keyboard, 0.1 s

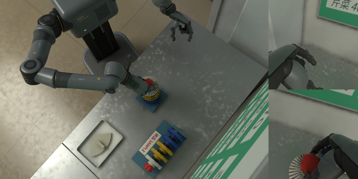R -93 1283 416, 25 92 29, 69 4 -72, 26, tips 16 17 124, 26 76 125, 6 44 75, -13 40 67. L 80 1261 642, -6 72 -69, -100 -9 -1, 37, tips 17 -10 123, 27 -83 125, 6 -44 75, -13 -40 67. Base. Camera 1534, -12 95 29, 99 12 0

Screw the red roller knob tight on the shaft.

R> w1 e3 x16 thumb 1 11 -3 index -1 -10 -3 middle 0 0 -2 ring 0 0 -1 L> x1
